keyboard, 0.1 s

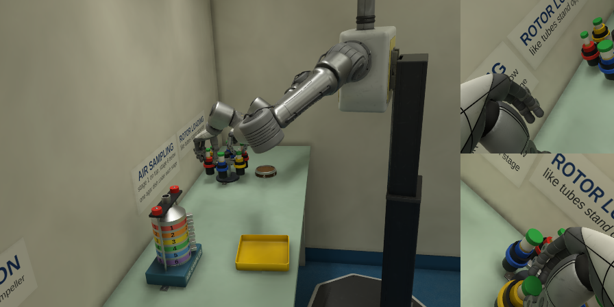R -6 610 1739, 0 100 0, -100 0 7, 24, tips 15 30 134, 26 71 135, 7 69 135, -11 47 60. L -128 538 1462, 0 100 1, 74 0 -67, 49, tips 13 -18 134, 25 -83 135, 7 -84 136, -11 -43 71. Base. Camera 1589, -3 33 94, 100 8 0

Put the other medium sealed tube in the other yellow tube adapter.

R> d6 r10 s5 z7 thumb -1 -3 0 index 0 3 0 middle 0 4 0 ring 0 0 1 L> x1
